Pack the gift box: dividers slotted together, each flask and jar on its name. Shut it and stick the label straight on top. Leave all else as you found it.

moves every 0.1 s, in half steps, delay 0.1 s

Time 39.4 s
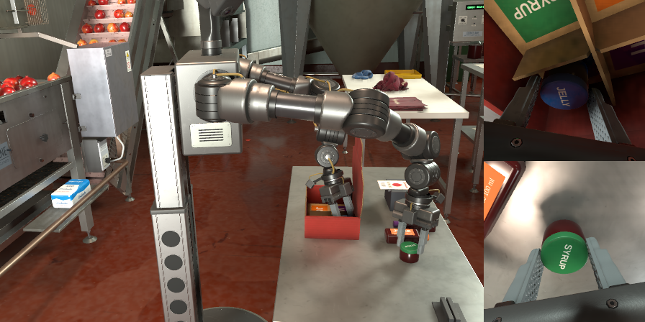C520 R609672521490599491567500426049e570569506 L575671562526593472573500568055e568584638

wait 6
L498500499
hold
hold
R500474500 L492474506
R494448498501498498500 L485446517
R470428496507492498500 L479424536502502501500
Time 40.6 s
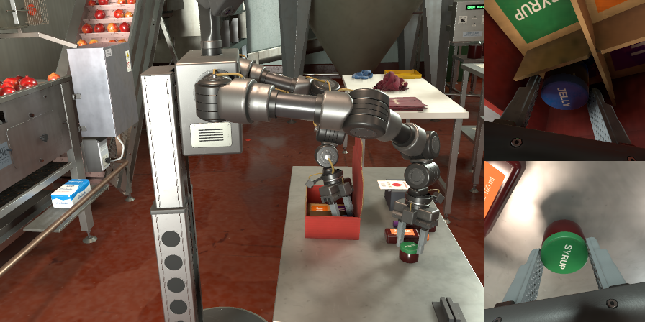C520 R609671521489599491567500426049e570569506 L574670563526593472573500568055e568584638

R435432494514484496500 L479424559506506502500e520440541
R410442493520478495500 L485440583510512503500e522438562
R399454496521476493500 L491460604513518506500
R395464503521474493500 L498476616515520506500
R395470512517474492500 L501480621515522506500
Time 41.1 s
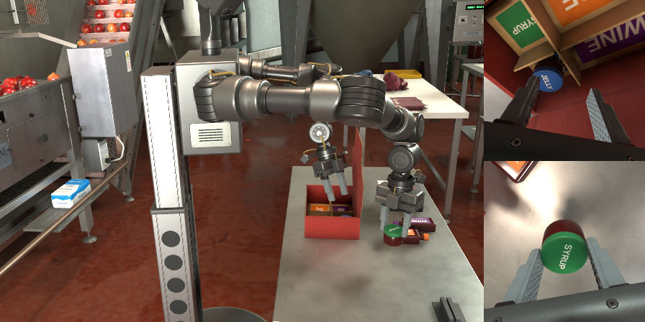C520 R594657520495600500576504436049e560557484 L570654578523594475578498563055e573571651

R392474521512474493500 L500478623515524506500
R392476530510476494500e462488458 L497476622517524507500
R396478543505482495500 L497474620515526506500
R404480554501488498500 L498474618515526506500e487446590
R418478570495496503500 L502472619514528508500e481432588
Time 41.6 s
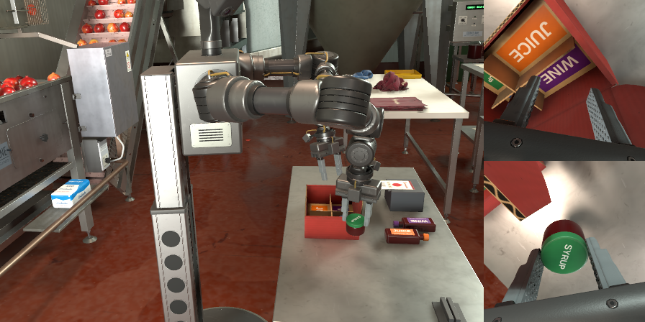C520 R569650526500600510588504452049e548553469 L571649607514598484588495546055e574563674

R433478583492504506500 L502470619514526508500e476434585
R449476593487516509500 L500468618512526508500e469450595
R463480600482526512500 L500470616512526508500
R478486606480536511500 L500468616512528508500
R486496606480542511500 L501468615512526508500
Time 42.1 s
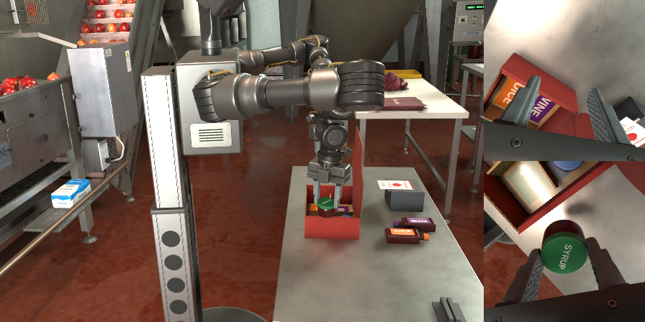C520 R554645546496600502584504446049e563548491 L571642635506599492597496525055e568550697

R494510596483546508500 L499470606510524507500e456452568
R497522578486544504500 L500474589509520507500e460452553
R500518546492528500500 L502482552505514504500e475466530
L501492519
R500500500 L500498500
